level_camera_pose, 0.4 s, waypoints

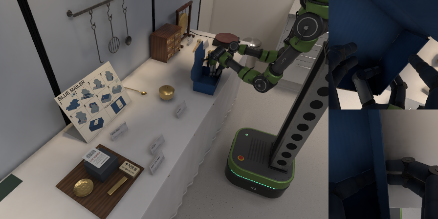R 402 981 1469, -29 95 13, 41 0 91, 5, tips 0 -12 127, 12 10 128, -12 10 128. L 340 921 1444, -2 97 23, -11 -23 97, 79, tips 0 49 145, 12 -47 146, -12 -47 146. Base. Camera 1006, 1 67 74, 100 -1 0
R601745617471595513541500591005t500500500i500500500m500500500 L585730611498597523489477597079t500500500i500500500m500500500 B500500500

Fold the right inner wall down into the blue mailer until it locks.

R601746617471595512541501591000t500513492i500492497m500491497 L585736609498597523489477597071t500499500
